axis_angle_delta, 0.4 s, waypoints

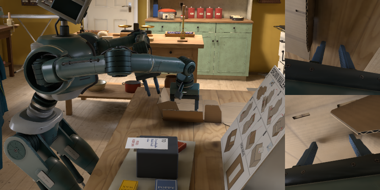R 532 -23 21, -1 34 -94, -100 -4 -1, 80. L 373 178 33, 29 2 -96, -96 -4 -29, 34. Base. Camera 645 -1493 500, -18 94 -27, 98 19 1

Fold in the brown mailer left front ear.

right position: 0.0 0.0 -1.4
left position: 4.1 -0.2 0.0; rotation: 0.12 0.99 -0.06 0.4; gripper: 5.7
base: 0.0 0.0 0.0
